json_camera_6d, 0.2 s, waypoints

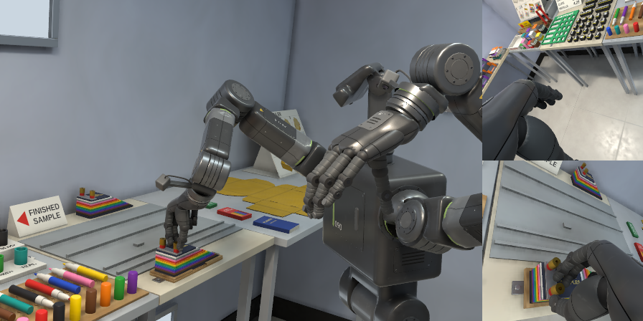R -148 190 1393, -10 98 20, -50 -22 84, 17, tips 15 31 124, 24 63 126, 7 63 125, -10 40 65, -21 39 59. L 148 62 819, -10 98 19, 95 3 32, 96, tips 15 12 123, 21 -106 124, 4 -106 125, -13 -107 122, -28 -104 102. Base. Camera 556, 10 -98 -19
{"right": {"position": [-0.148, 0.190, 1.393], "rotation": [-0.862, 0.013, -0.507, -0.498, -0.219, 0.839], "gripper": 0.017, "thumb": [0.015, 0.031, 0.124], "index": [0.024, 0.063, 0.126], "middle": [0.007, 0.063, 0.125], "ring": [-0.010, 0.040, 0.065], "little": [-0.021, 0.039, 0.059]}, "left": {"position": [0.148, 0.062, 0.819], "rotation": [-0.309, -0.213, 0.927, 0.946, 0.030, 0.322], "gripper": 0.096, "thumb": [0.015, 0.012, 0.123], "index": [0.021, -0.106, 0.124], "middle": [0.004, -0.106, 0.125], "ring": [-0.013, -0.107, 0.122], "little": [-0.028, -0.104, 0.102]}, "base": [0.000, 0.000, 0.000]}

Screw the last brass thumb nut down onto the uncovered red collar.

{"right": {"position": [-0.149, 0.190, 1.394], "rotation": [-0.693, 0.072, -0.717, -0.714, -0.208, 0.669], "gripper": 0.018, "thumb": [0.015, 0.031, 0.124], "index": [0.024, 0.063, 0.126], "middle": [0.007, 0.063, 0.125], "ring": [-0.010, 0.040, 0.065], "little": [-0.021, 0.039, 0.059]}, "left": {"position": [0.148, 0.062, 0.819], "rotation": [-0.309, -0.213, 0.927, 0.946, 0.031, 0.322], "gripper": 0.096, "thumb": [0.015, 0.012, 0.123], "index": [0.021, -0.106, 0.124], "middle": [0.004, -0.106, 0.125], "ring": [-0.013, -0.107, 0.122], "little": [-0.028, -0.104, 0.102]}, "base": [0.000, 0.000, 0.000]}
